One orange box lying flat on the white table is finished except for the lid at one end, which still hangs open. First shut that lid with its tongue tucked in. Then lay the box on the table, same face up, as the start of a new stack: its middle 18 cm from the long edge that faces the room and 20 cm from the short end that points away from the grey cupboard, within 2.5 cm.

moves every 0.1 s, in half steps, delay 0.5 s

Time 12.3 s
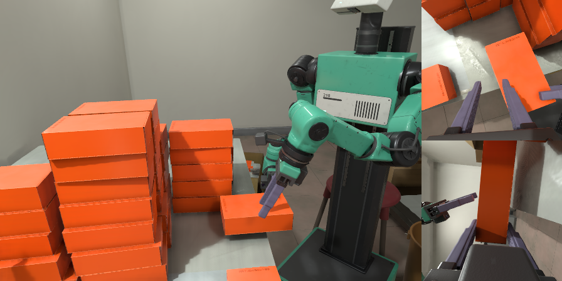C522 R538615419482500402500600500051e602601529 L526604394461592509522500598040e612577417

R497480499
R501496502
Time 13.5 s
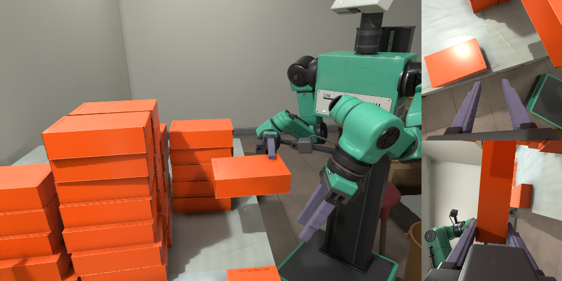C522 R533586414483505402500600505051e599603519 L539597367461592509522500598040e617568405

R484408488503498501500e442508462
R479394488504498501500
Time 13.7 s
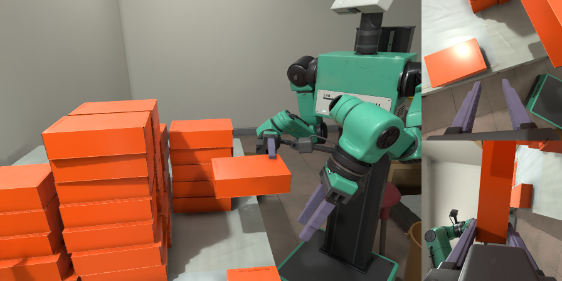C522 R534586414483505402500600505051e599603519 L539597367461592509522500598040e618568405

R477394493504498501500
R470400512504498501500
R463410535504498501500
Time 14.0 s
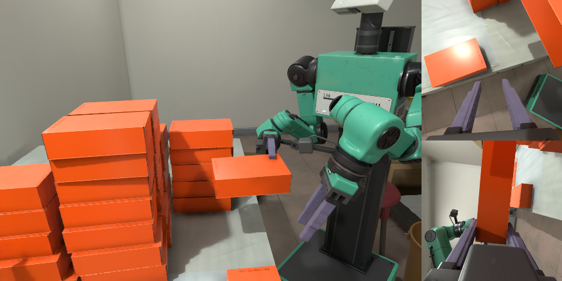C522 R534586414483505402500600505051e599603519 L539597367461592509522500598040e618568405

R457432562503496501500
R451458583503496501500
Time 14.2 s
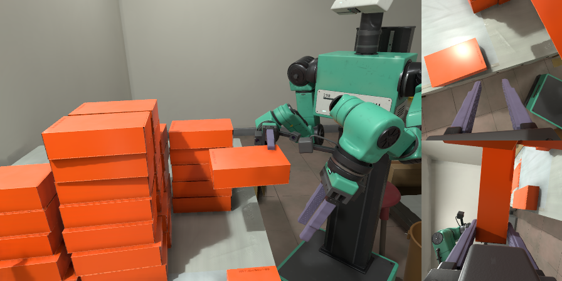C522 R532576413484506401499600506051e593604515 L539597367461592509522500598040e618568404

R452476593503496501500
R455484598503496501500e457492522
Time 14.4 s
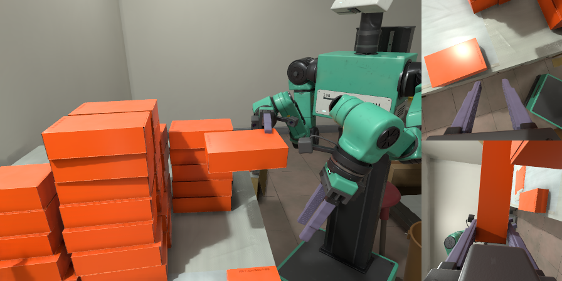C522 R529564411485508401499600508051e586603507 L539597367461592509522500598040e618568405

R460490601503496501500e463492522
R467494603
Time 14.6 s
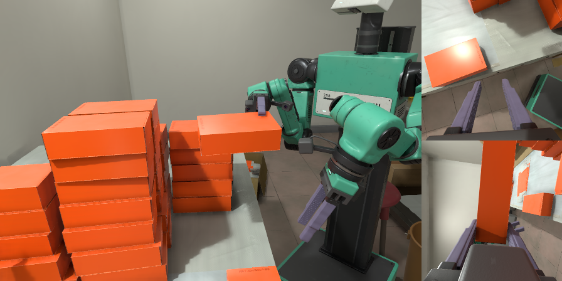C522 R525555415485510402499599510051e576602502 L539597367461592509522500598040e618568405

R475498606
R482500609500502500500
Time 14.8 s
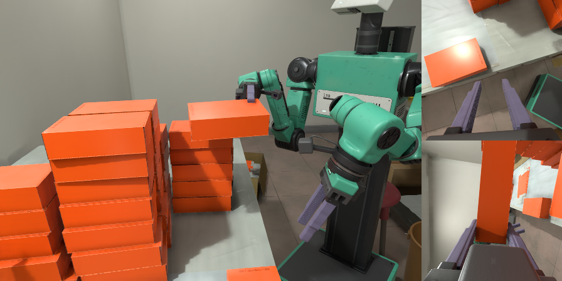C522 R519550423487511401499599511051e569601503 L539597367461592509522500598040e618568405

R486502609e489500558
R492504607500502500500e495500583
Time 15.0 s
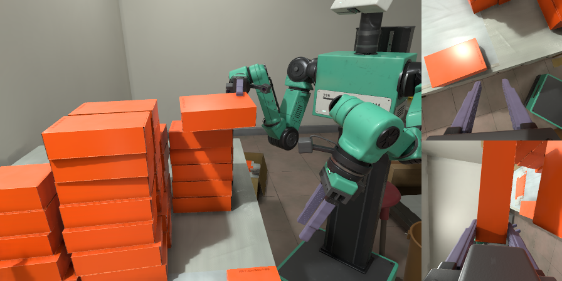C522 R513548434488512401498599512051e564600506 L539597367461592509522500598040e618568405

R494504609500504500500e504496585
R494506609500504500500e513492586
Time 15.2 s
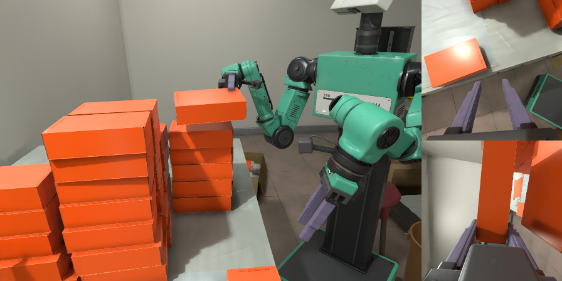C522 R509547445489513401498599513051e561599509 L539597367461592509522500598040e618568405

R494514607e524488589
R496524606500502500500e528488577
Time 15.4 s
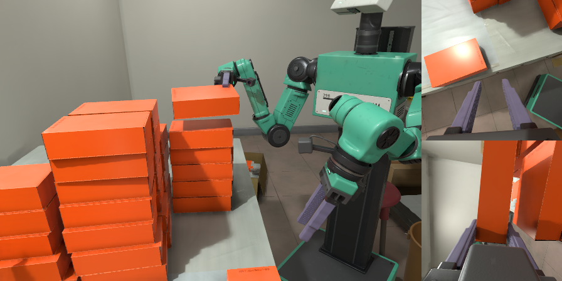C522 R507547458488513401498599513051e559599513 L539597367461592509522500598040e618568405

R496536602500504500500e540490567
R497550595500504500500e547488563
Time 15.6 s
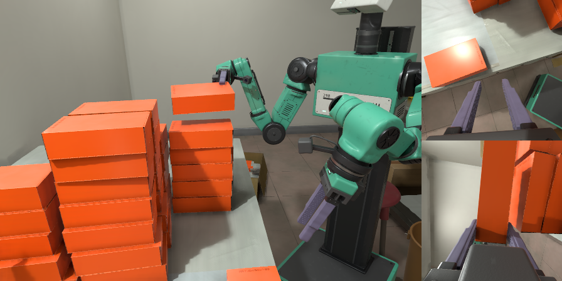C522 R505548470488513402498599513051e558599521 L539597367461592509522500598040e618568404

R498564587502504499500e550488553
R500576580504504499500e556484550
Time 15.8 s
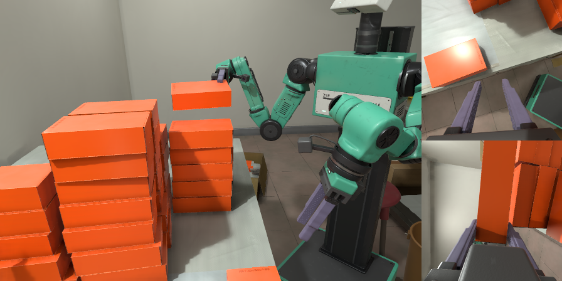C522 R504549482486513402498599513051e559598531 L539597367461592509522500598040e618568405

R501586569506504500500e552486538
R502592558506504500500e544488526
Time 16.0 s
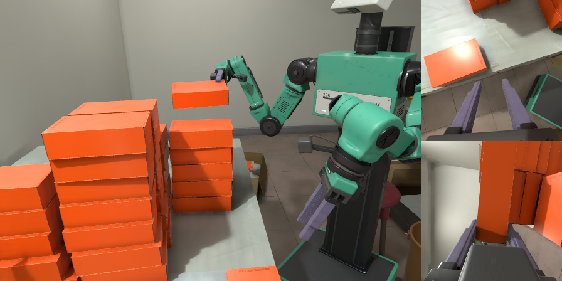C522 R503551494485513402498599513051e562597539 L539597367461592509522500598040e618568405

R502596552504504501500e536490520
R503596549504504501500e529488520
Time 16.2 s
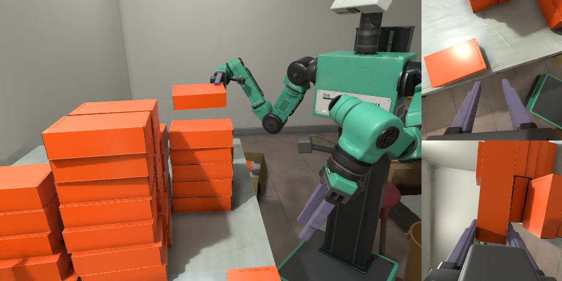C522 R502556504483513402498599513051e567596546 L539597367461592509522500598040e618568404

R503596549506504500500e521486519
R503596549506504498500e507490510
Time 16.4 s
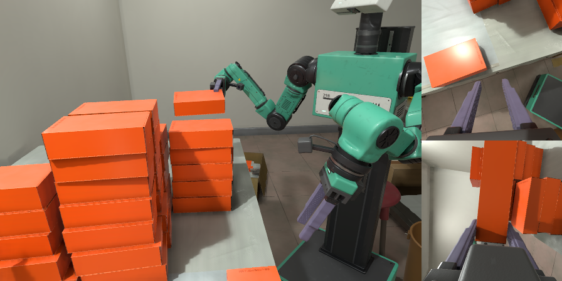C522 R502565513482514403499599514051e573595552 L539597367461592509522500598040e618568404

R504596547506504498500e495496506
R504594541506504500500e494490514
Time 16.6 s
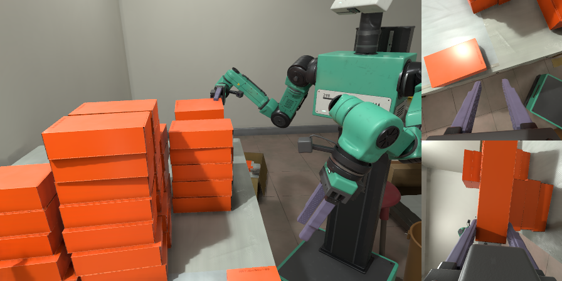C522 R502575520481516403499599516051e578593555 L539597367461592509522500598040e618568404

R503584529e490488514
R503570516e484496503
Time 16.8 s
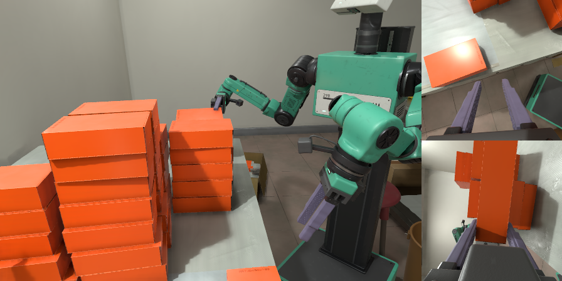C522 R502586526479517404499598517051e582592557 L539597367461592509522500598040e618568404

R502550506
R503532501
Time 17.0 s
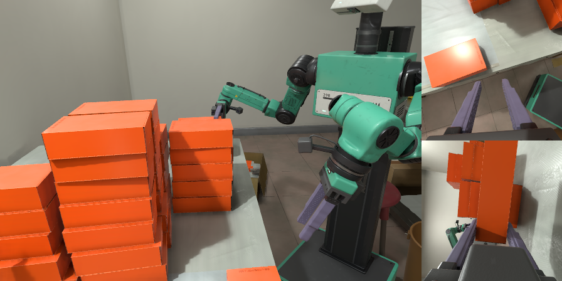C522 R501597531478518404499598519051e582591558 L539597367461592509522500598040e618568405

R502514499
R502502499502500499500
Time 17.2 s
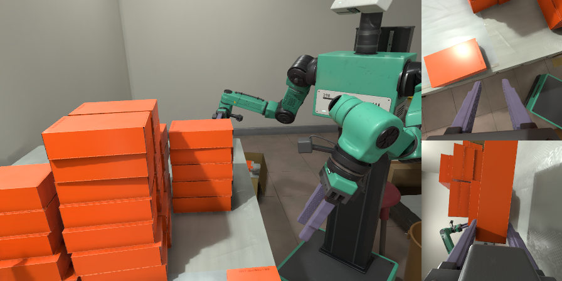C522 R502608536477519405499598520051e582590559 L539597367461592509522500598040e618568405

R502500499
hold
